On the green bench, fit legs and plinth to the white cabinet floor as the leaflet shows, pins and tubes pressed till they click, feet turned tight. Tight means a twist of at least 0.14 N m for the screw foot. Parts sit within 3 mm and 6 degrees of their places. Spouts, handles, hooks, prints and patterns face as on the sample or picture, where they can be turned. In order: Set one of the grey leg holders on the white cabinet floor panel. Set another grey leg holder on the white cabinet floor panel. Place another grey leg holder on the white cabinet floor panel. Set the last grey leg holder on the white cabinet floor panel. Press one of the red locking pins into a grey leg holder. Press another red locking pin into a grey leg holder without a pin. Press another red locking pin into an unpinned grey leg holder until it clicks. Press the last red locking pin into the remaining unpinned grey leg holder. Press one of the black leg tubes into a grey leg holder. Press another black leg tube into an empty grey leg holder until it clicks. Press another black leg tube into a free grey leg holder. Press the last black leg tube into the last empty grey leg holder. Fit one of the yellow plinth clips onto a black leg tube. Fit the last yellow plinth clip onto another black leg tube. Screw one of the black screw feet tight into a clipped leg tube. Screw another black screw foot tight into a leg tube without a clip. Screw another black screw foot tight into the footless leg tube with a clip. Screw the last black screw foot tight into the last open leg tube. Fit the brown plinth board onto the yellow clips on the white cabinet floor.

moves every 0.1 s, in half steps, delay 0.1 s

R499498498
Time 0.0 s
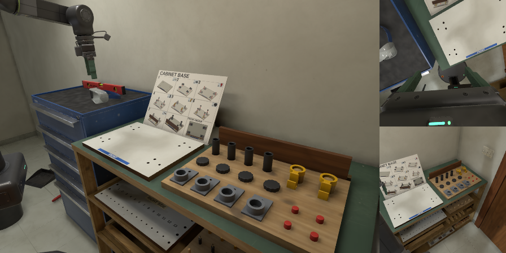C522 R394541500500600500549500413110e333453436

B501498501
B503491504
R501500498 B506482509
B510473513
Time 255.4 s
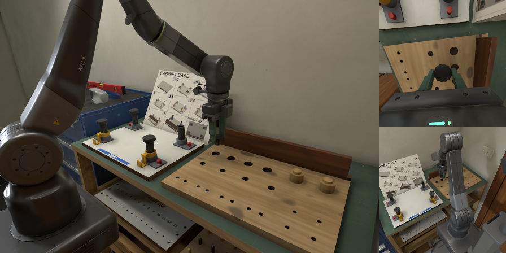C522 R518585429500600500556500583043e454467399

R425476584500404503500
R425476584500404500500
R424478586500402500500
R425478581502406501500
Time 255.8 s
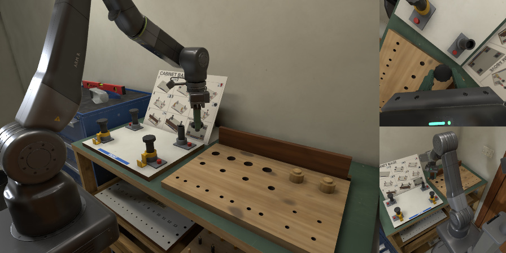C522 R501579448501600499485501599043e443464404

R432484577502412501500
R449496557502434501500
R467506536502458501500
R485506514502480501500
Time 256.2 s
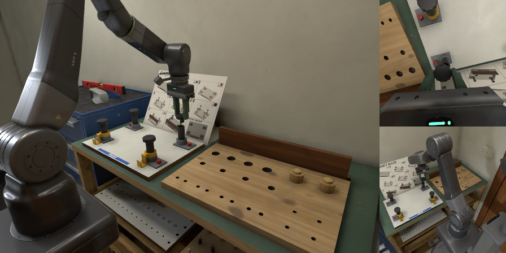C522 R489577463500600500436501577043e436464409

R496500502500494500500
R500498497
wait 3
R501500496
hold
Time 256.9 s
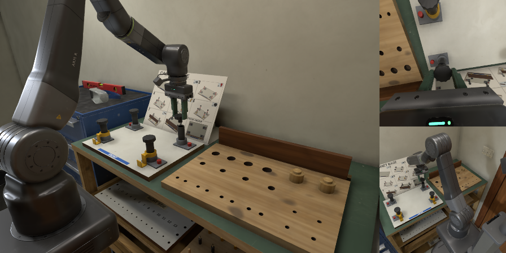C522 R487578465500600500429500570043e436464410

R502500497
hold
hold
hold
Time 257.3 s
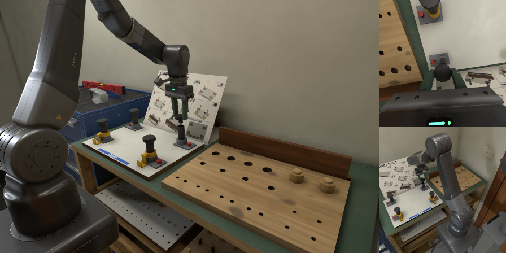C522 R488578464500600500429500571043e436465411

R498506499
R498512499
R498514499
R500514497
R500516497
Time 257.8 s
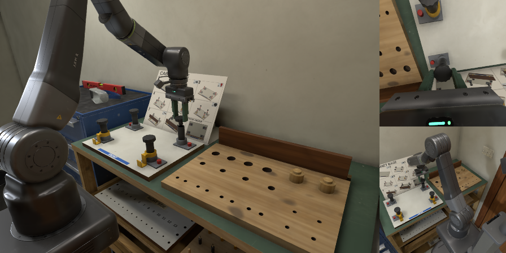C522 R487581464500600500429500571043e437465412

R498514499500508500508
R498508499500546500500
R498502499500586500500
R500500497500604500500
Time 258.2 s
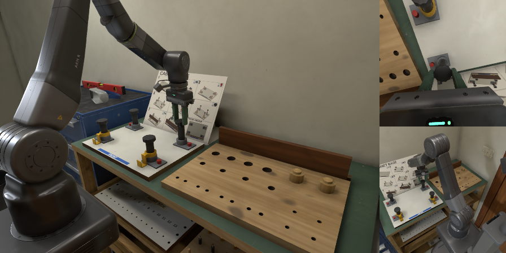C522 R487584464500600500440500580044e437466413

R500500497500606500500
R500500497500606500500
R500500497500608500500
R500500497500608500500
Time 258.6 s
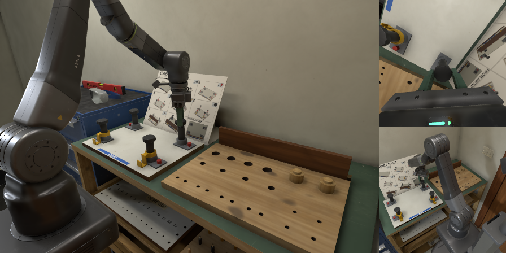C522 R487584464500600500516500599044e437466413

R500500497500608500500
R500502497498608499500
R500502497498606499500
R500500497500606500500
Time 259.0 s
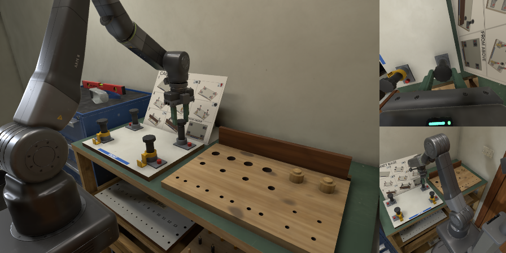C522 R487584464500600501577500563044e437466413

R500500497500608500500
R500500497500608500500
R500500497500608500500
R500500497500608500500
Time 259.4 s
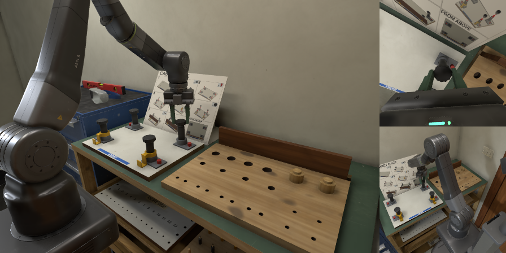C522 R487584464500600500597500477044e437466413

R500500497500606500500
R498500499500606500500
R498500499500608500500
R500500497500608500500
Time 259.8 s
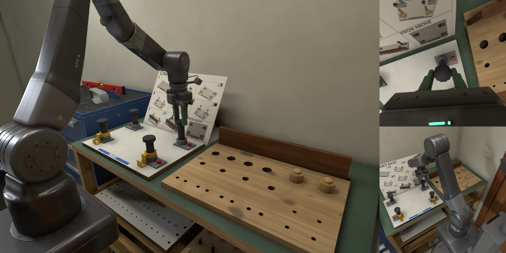C522 R487584464500600500559500419044e437466413

R500500497500608500500
R498500499500608500500
R498500499500606500500
R498500499500606500500
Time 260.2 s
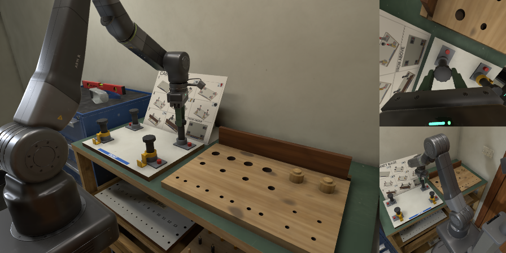C522 R488584464500600500471500404044e438466413

R500500497500608500500
R500500497500608500500
R498500499500608500500
R498500499500608500500
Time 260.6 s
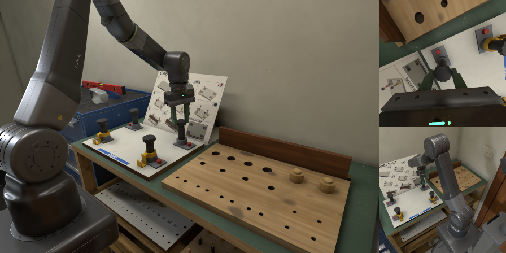C522 R488584464500600500410500456044e438466413

R498500499500600500500
R500500497500562500500
hold
hold
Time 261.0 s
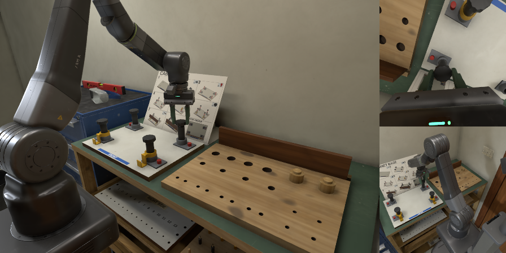C522 R487584464500600500402500519044e438466413

hold
R498500499500500500510
R498500499500500500508
hold
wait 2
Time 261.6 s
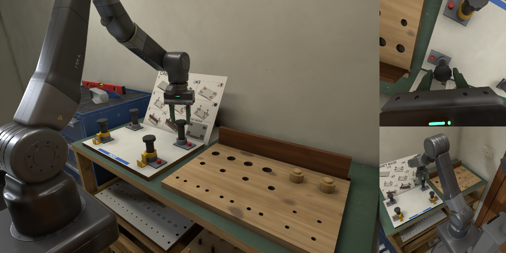C522 R487584464500600500403500522050e438467413

hold
R500498497500476500500
R500498497500432500500
R498498499501404498500
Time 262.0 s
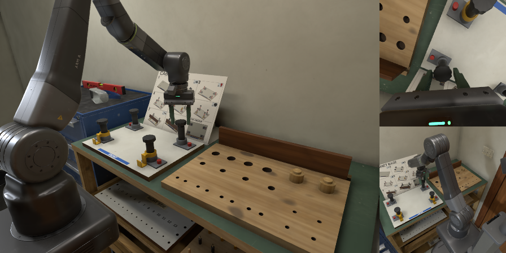C522 R487585464500600500401500515052e438467413

R498500499501394498500
R500500497500392500500
R500498497500394500500
R498498499500394500500
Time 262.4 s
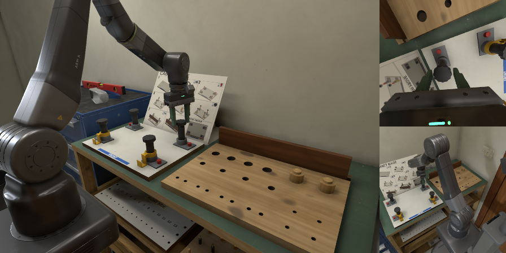C522 R487585464500600500419500442052e438466413

R498498499500392500500
R498500499500392500500
R500500497500394500500
R500498497500394500500
